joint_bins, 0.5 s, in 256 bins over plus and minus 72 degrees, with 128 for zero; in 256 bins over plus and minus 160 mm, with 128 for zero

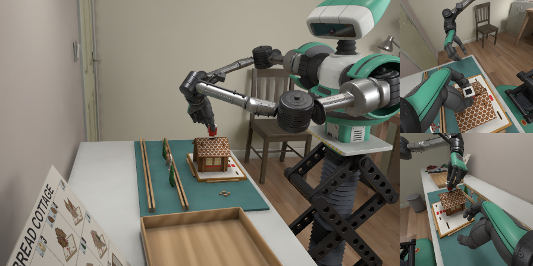R joints 101 75 -113 92 151 -56 -42, 452 -254 960, -34 51 -79, 74 66 11, 44, tips 15 17 124, 23 76 125, 6 76 125, -10 40 66, -22 40 59. L joints 81 10 -67 57 108 -90 -36, 486 -46 996, -43 4 -90, 1 100 4, 21, tips 15 -28 125, 23 -64 126, 6 -64 125, -10 -43 56, -22 -42 51. Torso joints 274. Base. Camera 788 1154 1387, -20 -93 -32, -98 20 5

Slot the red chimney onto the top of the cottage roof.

128 128 128 128 128 128 128 116 128 128 128 128 128 128 128 128 128 128 128 128 128 128 128 126 135 127 145 121 137 131 15 128 128 128 128 128 128 128 128 128 128 128 128 128 128 128 128 128 128 128
